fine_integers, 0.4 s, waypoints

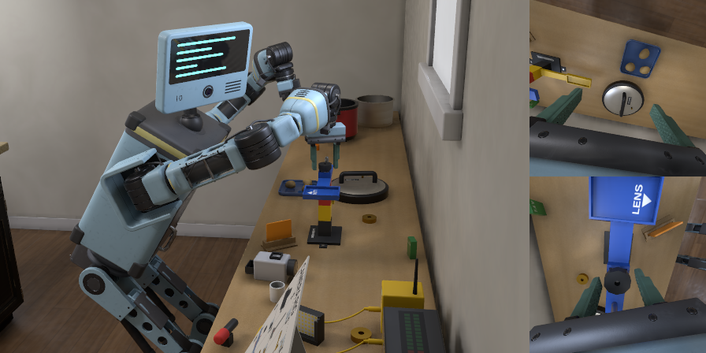R 534 -2 233, 0 0 -100, -95 -30 0, 53. L 403 318 309, 21 -1 -98, -1 100 -1, 110. Base. Camera 650 -1683 792, -16 93 -33, 99 16 -3
53431,-166,23287,-25315,18582,-43,5345,40337,31785,30941,-98,29281,-148,11000,0,0,0

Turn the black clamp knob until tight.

53452,-154,23263,-30776,6305,-137,5345,40334,31770,30922,-97,29285,-145,11000,4,-10,-1
